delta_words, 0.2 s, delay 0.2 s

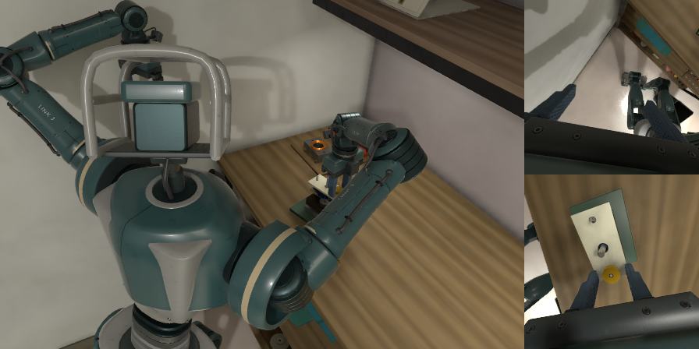R 219 793 941, 0 100 0, 79 0 61, 43. L -304 557 1035, 0 100 0, 79 0 -61, 110. Base. Camera 930, 0 62 78, 100 -1 0

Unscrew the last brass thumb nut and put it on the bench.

R right 0 tipaway 0 close 23 B500500500
